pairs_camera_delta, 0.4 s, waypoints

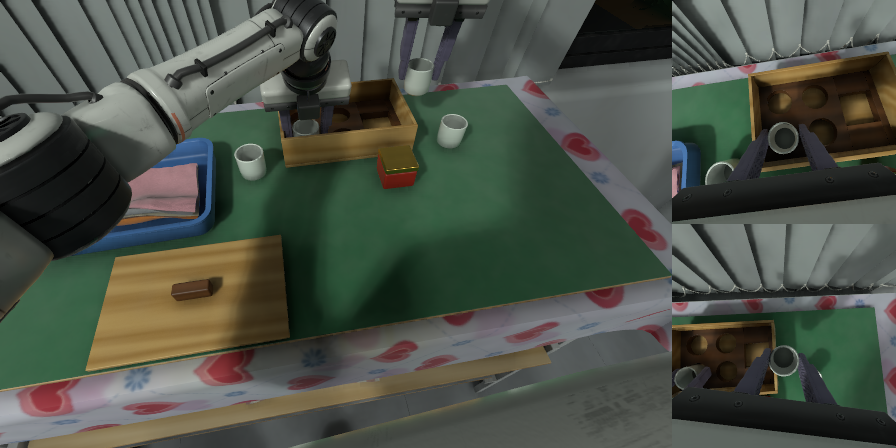R 153 -282 607, 1 36 93, 100 3 -2, 49. L -56 -178 631, -7 20 98, 99 -13 10, 56. Base. Head -12 53. Camera 457, 0 -60 -80

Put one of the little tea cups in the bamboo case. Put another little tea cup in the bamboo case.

R: position x=+0 y=+0 z=+0 grip=-4 | L: position x=+0 y=-6 z=-11 | base forward=+0 left=+0 turn_left=+0.0
